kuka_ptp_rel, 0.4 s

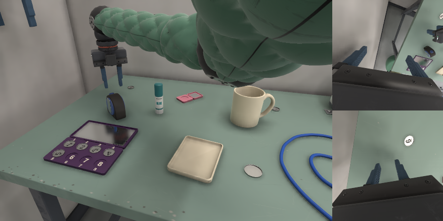R joints 65 2 -72 62 60 -92 19, 890 162 845, -1 0 -100, 58 -81 0, 40. L joints 120 -24 133 100 65 59 122, 792 401 1059, 0 0 -100, 0 -100 0, 110. Torso joints 737. Camera 245 -208 1131, 84 23 -49, 25 -97 -1

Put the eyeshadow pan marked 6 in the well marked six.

R: PTP_REL {A1 1.45, A2 -3.09, A3 1.08, A4 -12.72, A5 -0.07, A6 3.85, A7 -8.66}
L: PTP_REL {A1 0.05, A2 -0.02, A3 0.01, A4 0.08, A5 0.02, A6 -0.02, A7 -0.05}
